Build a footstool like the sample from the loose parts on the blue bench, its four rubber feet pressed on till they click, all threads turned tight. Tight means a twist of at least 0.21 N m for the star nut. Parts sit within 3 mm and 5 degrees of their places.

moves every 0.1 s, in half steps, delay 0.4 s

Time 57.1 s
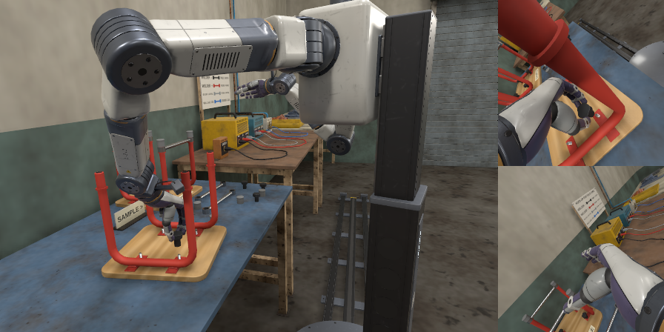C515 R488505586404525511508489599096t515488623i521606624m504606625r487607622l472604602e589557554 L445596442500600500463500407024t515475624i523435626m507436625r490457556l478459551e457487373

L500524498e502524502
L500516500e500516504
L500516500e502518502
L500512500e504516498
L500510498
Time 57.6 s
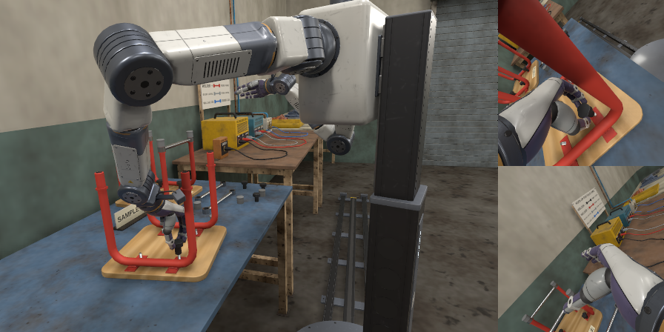C515 R488505586404525511508489599096t515488623i521606624m504606625r487607622l472604602e589557555 L446604442500600500463500407024t515475624i523435626m507436625r490457556l478459551e456493375

hold
L500504498
hold
hold
L500504498500542500500t502483496i499511497e490516519
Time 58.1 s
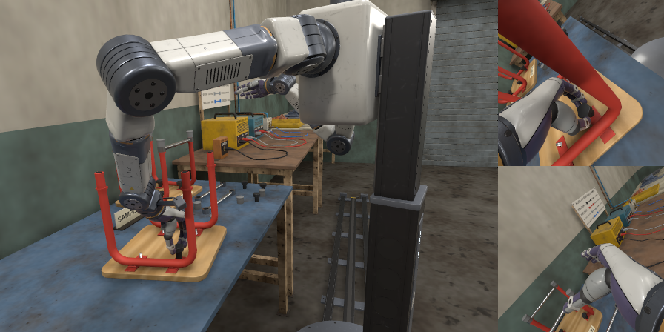C515 R488505586404525511508489599096t515488623i521606624m504606625r487607622l472604602e589557554 L445606442500600500463500407024t515475624i523435626m507436625r490457556l478459551e457496375

L500504498500582500500t502482495i499512496m499505498
L500506498498604500500
L498504498498606500500
L498504498498606500500e465512581
L498504498500608500500
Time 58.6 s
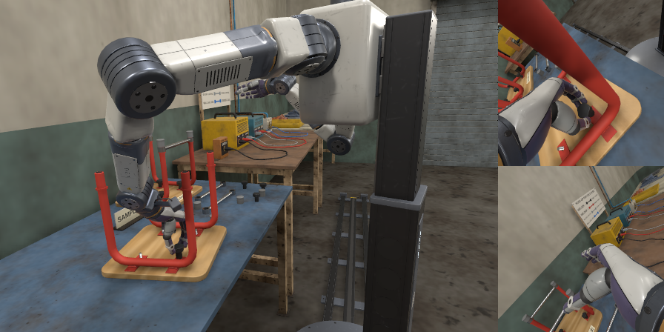C515 R488505586404525511508489599096t515488623i521606624m504606625r487607622l472604602e589557554 L445606443500600501440501420024t515475624i524435626m507436625r490457556l478459551e455498378

L498504498498608500500
L498504500498606500500e475500580
L496504500498608500500e482502569
L496502500500606500500
L496502500500608502500
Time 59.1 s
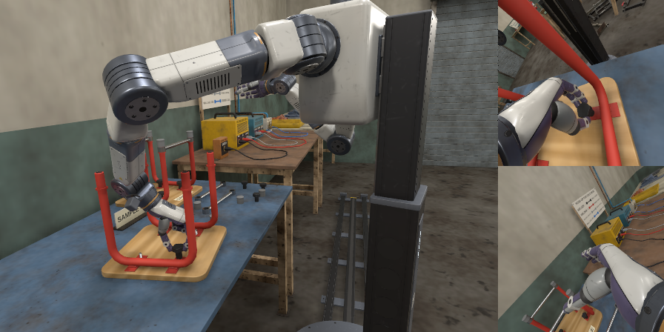C515 R488505586404525511508489599096t515488623i521606624m504606625r487607622l472604602e589557554 L446607442500600501401500490024t515474624i524435625m506436625r490457556l478459551e449501392

L496502500500602502500e495508536
L496502502498568502500
L496502502498530500500t502488497i498510497m500504499
L496500502500510500500t501496499i499503499m500501499
L496500502500506500500t500501500i500499500m500499500
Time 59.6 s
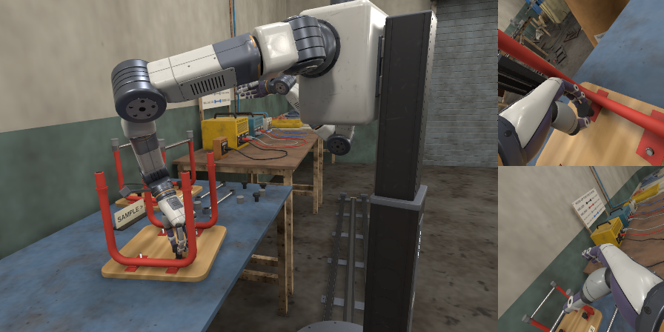C515 R488504586404525511508489599096t515488623i521606624m504606625r487607622l472604602e589557555 L446607442500600501432500573024t514474624i524434625m506436625r490457556l478459551e445502407

Lt500503500i500497500m500497500
L496498500500498500500t500505500i500496500m500495500
L496498500500460502500t500507500i500493500m500492500r500502504l500501502
L498500500500416502500t501504500m500492500l500502505
L500502498500390500500i500497500m500496500r500502507l500501504
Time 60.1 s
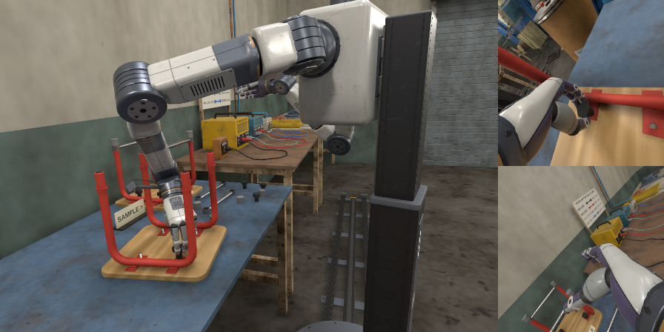C515 R488504586404525511508489599096t515488623i521606624m504606625r487607622l472604602e589557555 L446607442501600500450501587027t514475624i524432626m506434625r490457556l478459551e444502410

L500500498502386500500
L500500498502386500500i499501500r500500502l500500502e518500435
L500500500502386500500r500500502
L500500500500386500500r500500502
L500498500500386500500l501500502e531488420
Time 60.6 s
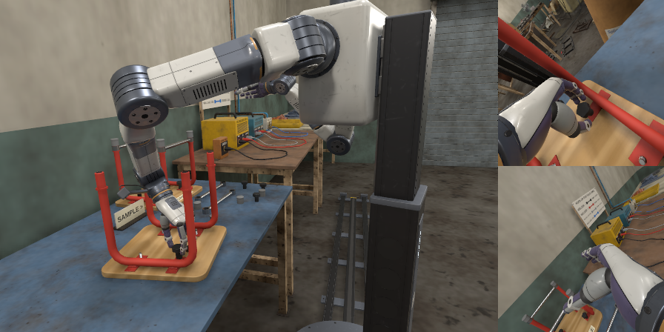C515 R488505586404525511508489599096t515488623i521606624m504606625r487607622l472604602e589557555 L445607442500600499411500546040t515481624i524425626m506425625r490459561l478460555e446504404

L502498500502386500500r500500502
L502498500502386500500t500496500i500506500m500505500r500501502l501501502
L502500500502388500500
L500500500502392502500t500496500i500506500e535474439
L500498500502428502500t500496500i500506500m500505500
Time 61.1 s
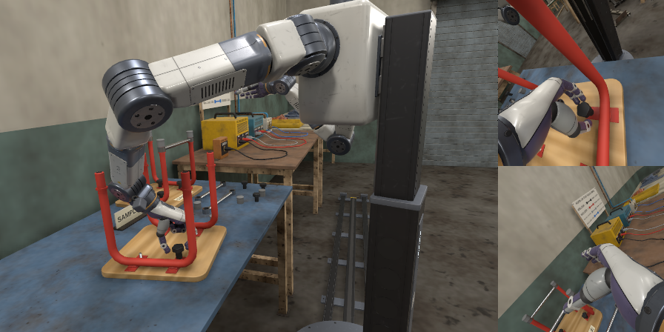C515 R488505586404525510508489599096t515488623i521606624m504606625r487607622l472604602e589557555 L445607442500600499418500442040t515481624i523426626m506425625r490459565l479460558e454503382

L500498500502466500500i500501500m500505500
L500500502502488500500t500497500
L500500500500500500500t500501500m500505500
L502500500500540500500t500497500i500505499m500501500
L502500500500584500500t501490498i499509498m500504498r500500498l500499498e474518542
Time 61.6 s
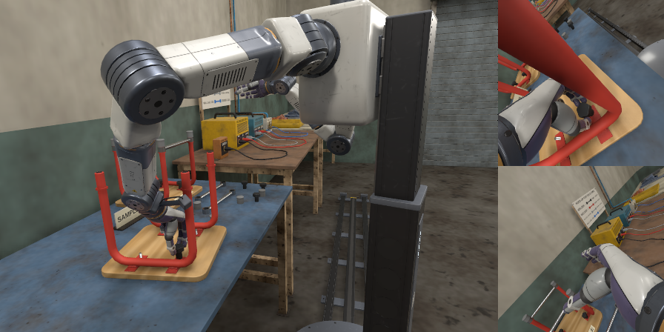C515 R488504586404525511508489599096t515488623i521606624m504606625r487607622l472604602e589557555 L445606442500600500476500403028t515476624i524433626m506432625r490460566l479461559e460499370

L502502500500610500500t501488497i499509498m500504497r500500497l501500497
L500500500500614500500m500505497
L500500500500614500500t501487497i499508498m500506498r500500497l501500497e459518581
L500500500498612500500t501486497i499509498m500507498r500500497
L498498500498612500500t501484496i499510497l500500498
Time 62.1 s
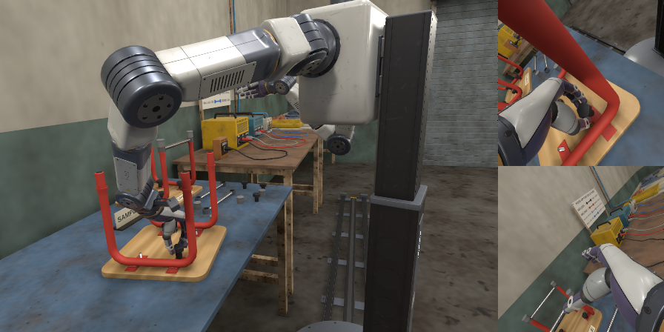C515 R488504586404525511508489599096t515488623i521606624m504606625r487607622l472604602e589557554 L445606442500600500444500417025t515475624i524434626m506435625r490460565l479461558e459500373

L498500500498614500500t501483496i498511497m500508497r500500497l500500498e473506578
L498500498498614500500t501484496l500500498
L498500500498614500500r500499497l500499498e480494567
L498500500500614500500
L498500500500606500500
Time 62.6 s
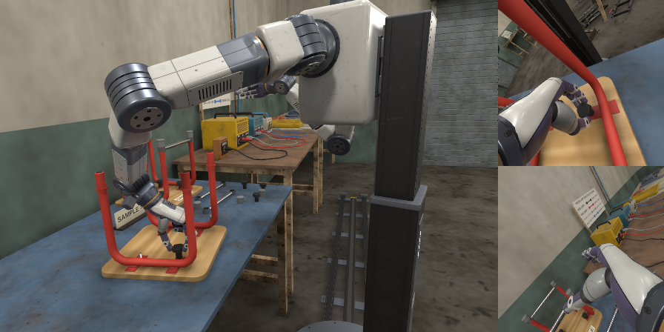C515 R488505586404525511508489599096t515488623i521606624m504606625r487607622l472604602e589557554 L446606442500600501400500501024t515474624i524434626m506435625r490460561l479461555e450505392

L498500500500570502500r500499498l500499499e491488531
L498500500500530502500t501488497i499508498m501506498r500499499
L496500500500508502500t500496499i500503499m500502499r499500500
L496500502500504500500t500501500i500499500m500499500r500501501l500501501
Lt501503500i500497500m500497500
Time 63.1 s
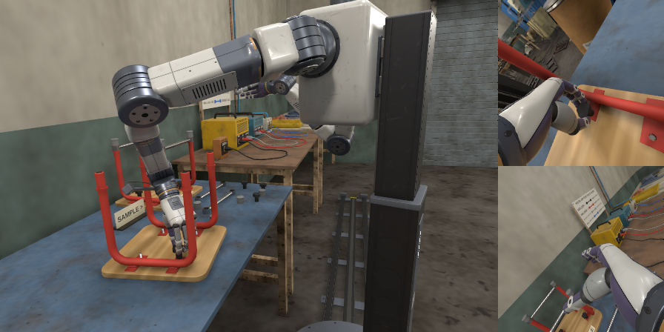C515 R488504586404525511508489599096t515488623i521606624m504606625r487607622l472604602e589557555 L446607442501600500447500585024t515474624i524434626m505435625r490459558l479460552e445504408

L498500500500496500500t501505500i500495500m500495500
L500500500500458500500t501507500i499492499m500493499r500500503l501501502
L500500500500414500500t500504500i499494499m501493499r500501504l501501505
L500502498500390500500i500497500m501496500
L502502498500386500500r499499504e515506443
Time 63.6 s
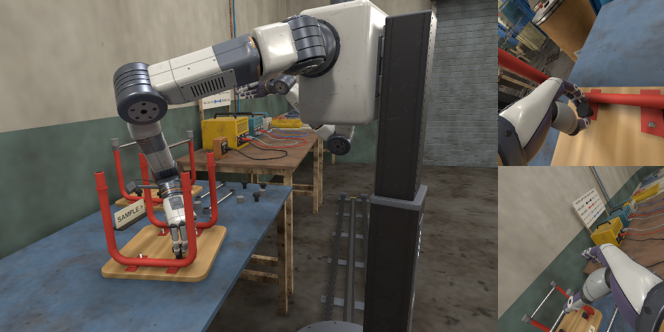C515 R488505586404525511508489599096t515488623i521606624m504606625r487607622l472604602e589557554 L445606442500600500451500587031t515477624i524431626m505431626r490460558l478460552e445503409

L502500500500386500500r500499504l500500502
L500500500502386500500i500501500m500501500l500500502
L500500500502386500500r500500502e529492420
L500500498500384500500m500501500l500500501
L502500500500384500500
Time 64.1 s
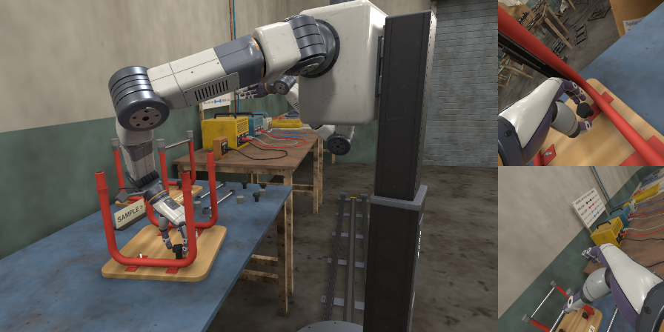C515 R488505586404525511508489599096t515488623i521606624m504606625r487607622l472604602e589557555 L445607442500600499402500519040t515481624i524425625m506425625r490460564l479461558e448505398

L502500500502384502500t500496500i500505500m500505500e539478419
L500498500502384502500
L500498500502392500500t500496500i500505500m500505500
L502498500502428500500t500496500i500505500m500505500
Li500505500m500505500
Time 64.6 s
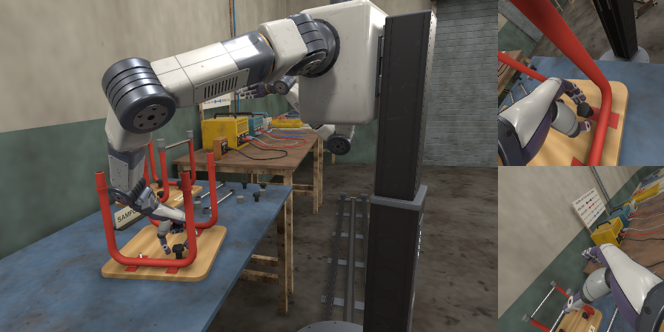C515 R488505586404525510508489599096t515488623i521606624m504606625r487607622l472604602e589557554 L445607442500600499424500435039t515481624i524426625m506426625r490460566l479461559e454504382

Lt500497500i500505500m500505500
Lt501498500i500502500m500501500
Lt501491498i499504498m500503498r500500499l500499499
L500502498500522500500t502484496i499506498m500506497r500500497l501500497
L500502500500564500500t502482495i499508497m500507497e479512532
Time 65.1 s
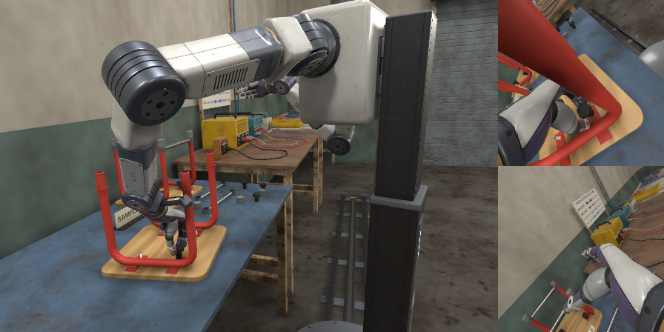C515 R488504586404525511508489599096t515488623i521606624m504606625r487607622l472604602e589557555 L445606442500600500475500403028t515476624i524433626m506433625r490460566l479461559e461499370

L500500502500598500500t501483496i499509498m500508498r500500497l501499497
L500500502500612500500r500500497l501499497
L500500500500612500500m499508497e461520575
L500500500498612500500r500500497l500500498
L498500500498612500500e465510583
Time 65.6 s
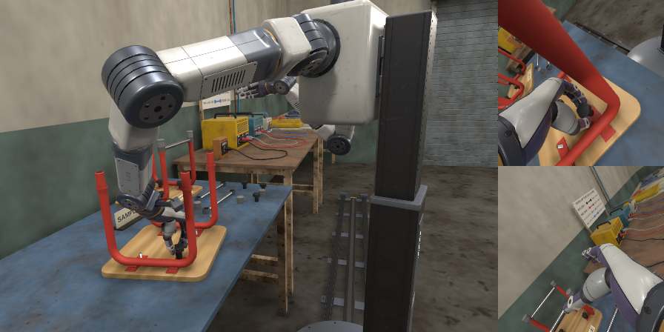C515 R488504586404525511508489599096t515488623i521606624m504606625r487607622l472604602e589557554 L445607442500600500449500414025t516474624i524434625m507434625r490460563l479461557e459500372

L498500500498612500500r500499497l500500498
L498500500498612500500e473502578
L498500500498612500500
L498500500498612502500r500499498l500499499
L498500500500612502500e485490553
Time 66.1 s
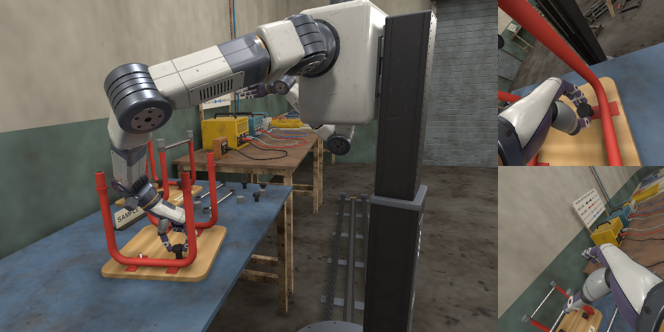C515 R488505586404525511508489599096t515488623i521606624m504606625r487607622l472604602e589557554 L446607442500600501400500494025t516474624i524434625m506434625r490460559l479460553e451505390

L498500502500588500500
L498500502500548500500r499498499l500499499
L498500500500516500500t500492498i499505499m500504499r500499500
L498500500500504500500t500501500i500501500m500501500r500501500l500500501
L498500500500504500500t500502500i500498500m500498500r500501500l500501501
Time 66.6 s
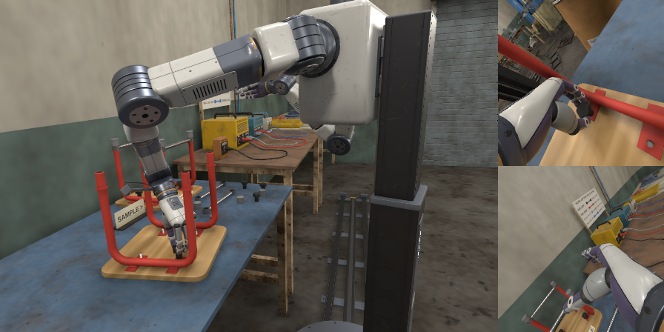C515 R488505586404525511508489599096t515488623i521606624m504606625r487607622l472604602e589557554 L446607442500600500439500579025t515474624i524434626m506434625r490458556l479459551e446504406

Lt500504500i500496500m500496500r500501500
L500502502500478502500t501506500i500492500m500493500r500501502l500500502
L502502502500434502500t501505500r500499504l500500502
L502500500500400500500t500502500i500496500m501497500r500501505l501501505e509508463
L500500498500386498500
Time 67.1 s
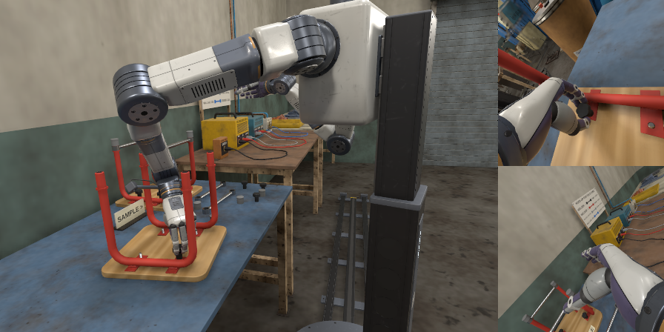C515 R488505586404525511508489599096t515488623i521606624m504606625r487607622l472604602e589557554 L445607442501600500452500588028t515476624i524433626m505432625r490459556l478459552e445503408

L500500498500386500500r500502504l500500503
L500500498500386500500l500500502e522500430
L500500500502386500500l500500502
L500500500502386500500r500500502
L500500498502384500500e535484415
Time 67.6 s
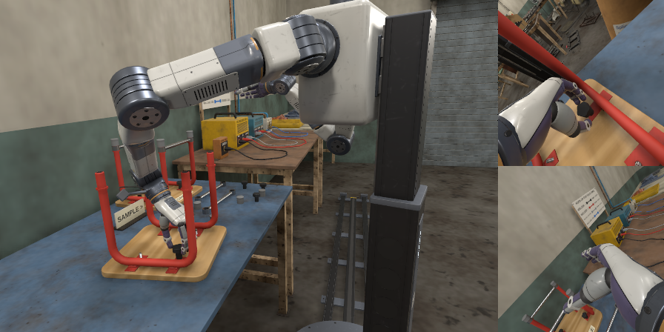C515 R488505586404525511508489599096t515488623i521606624m504606625r487607622l472604602e589557554 L445607442500600500407500538039t515480624i524426626m506426626r490460562l479460556e447505402

L500498500502384500500l500500501
L500498500502384500500t500495500i499506500m500505500r500499501l501501501
L502500500500384500500e538476433
L502498500502408500500i500506500m500505500
L502498500502448500500t500496500i500506500m500506500
